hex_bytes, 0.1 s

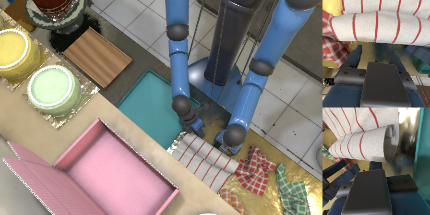R 115 1238 291, 41 83 -38, -60 56 57, 0. L 215 1205 233, 0 100 1, -74 -1 67, 80. Base. Camera 2078, -5 94 33, 100 5 0

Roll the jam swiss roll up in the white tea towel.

7FD7F6808800800800FF18027FF823800800800262800800800
